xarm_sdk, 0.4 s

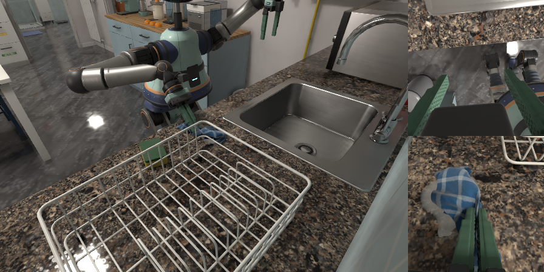R 477 -303 931, 74 -5 -67, -8 -100 -1, 3. L 371 250 1119, -1 0 -100, 0 -100 0, 80. Camera 957 -719 1380, -58 55 -61, 69 72 -1
right.set_servo_cartesian([476.9, -302.6, 931.3, -178.8, -47.6, -5.4])
right.set_gripper_position(36)
left.set_servo_cartesian([371.4, 249.7, 1119.0, 179.9, 0.6, -0.1])
left.set_gripper_position(850)

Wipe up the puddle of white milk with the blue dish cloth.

right.set_servo_cartesian([541.0, -282.2, 931.4, -179.0, -47.6, -5.2])
right.set_gripper_position(60)
left.set_servo_cartesian([372.0, 250.3, 1118.6, 179.9, 0.7, -0.1])
